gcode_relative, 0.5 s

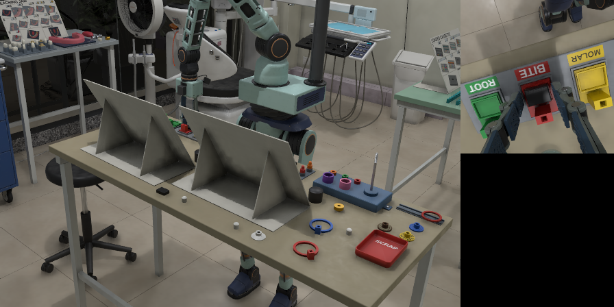R 234 -246 903, 0 0 -100, 3 100 0, 47. Base. Camera 1662 1149 1676, -70 -58 -41, -64 76 3

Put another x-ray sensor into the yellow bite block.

G91 G1 X4.9 Y3.6 Z24.7
